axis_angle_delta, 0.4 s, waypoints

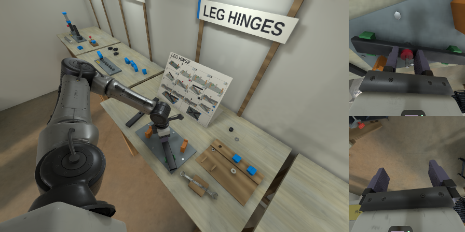R 299 -359 257, 0 0 -100, 0 -100 0, 94. L 284 459 41, 0 0 -100, -8 -100 0, 39. Base. Head 68 49. Camera 189 72 649, 25 61 -75, 93 -37 0

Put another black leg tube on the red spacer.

right position: 0.0 0.0 0.0
left position: -0.2 1.1 4.2; rotation: 0.17 -0.05 -0.98 0.6; gripper: 4.7
base: 0.0 0.0 0.0
head: -0.1 0.0
